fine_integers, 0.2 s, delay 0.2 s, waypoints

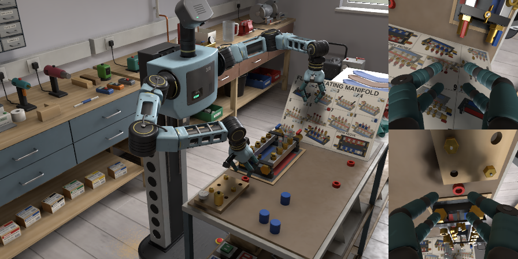R 407 -128 93, 0 41 -91, -99 9 4, 42, tips 19 -29 131, 19 29 131, -19 29 131, -19 -29 131. L 462 351 222, 0 -1 -100, -97 -24 0, 31, tips 19 23 131, 19 -24 131, -19 -23 131, -19 23 131. Base. Camera 996 -1211 889, -54 71 -46, 80 60 -2
40722,-12843,9339,-18936,20973,4470,4181,1868,-2911,13088,1857,2890,13113,-1857,2885,13108,-1857,-2910,13113,46220,35105,22203,24621,-19374,133,3087,1871,2335,13072,1857,-2372,13071,-1857,-2313,13104,-1857,2327,13120,0,0,0

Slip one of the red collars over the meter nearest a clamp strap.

39306,-7916,7739,-19236,19342,5117,4224,1869,-2916,13085,1857,2942,13108,-1857,2890,13102,-1857,-2920,13107,46225,36037,22899,24838,-19156,8,3091,1867,2338,13069,1857,-2296,13061,-1857,-2226,13044,-1857,2245,13077,19,34,6
